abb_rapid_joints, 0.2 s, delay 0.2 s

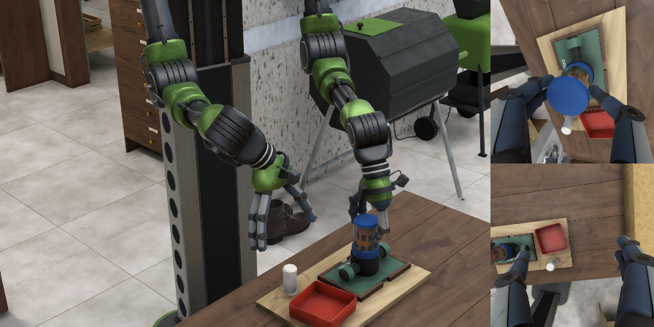R joints 4 22 78 44 -96 70, 649 -167 1059, 30 8 -95, 27 -96 0, 126, tips 0 -75 146, 12 74 147, -12 74 147. L joints -15 18 67 -7 -60 -165, 568 90 941, -24 2 -97, 97 -5 -24, 52, tips 0 35 146, 12 -34 147, -12 -36 147. Torso joints 845. Base. Camera 1780 -792 1844, -81 39 -44, 45 89 -4
T_ROB_R: MoveAbsJ [3.6,21.9,77.6,43.6,-95.8,70.2], vmax, fine, tool0;
T_ROB_R: g_MoveTo 126.1;
T_ROB_R: Set_thumb [0.0,-74.8,145.6];
T_ROB_R: Set_index [11.5,73.6,146.7];
T_ROB_R: Set_middle [-11.5,73.6,146.7];
T_ROB_L: MoveAbsJ [-15.5,17.9,67.4,-6.6,-59.9,-165.5], vmax, fine, tool0;
T_ROB_L: g_MoveTo 52.4;
T_ROB_L: Set_thumb [0.0,34.5,146.2];
T_ROB_L: Set_index [11.5,-34.0,147.2];
T_ROB_L: Set_middle [-11.5,-36.0,147.1];
Set_torso [845.0];
Set_base [0.0,0.0,0.0];

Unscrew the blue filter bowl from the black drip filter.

T_ROB_R: MoveAbsJ [3.6,21.8,77.7,43.6,-95.8,70.2], vmax, fine, tool0;
T_ROB_L: MoveAbsJ [-15.4,17.8,67.5,-6.4,-59.9,-165.9], vmax, fine, tool0;
T_ROB_L: g_MoveTo 34.6;
T_ROB_L: Set_thumb [0.0,-0.7,132.5];
T_ROB_L: Set_index [11.5,-5.4,138.5];
T_ROB_L: Set_middle [-11.5,-5.4,138.4];
Set_base [0.2,0.0,0.0];
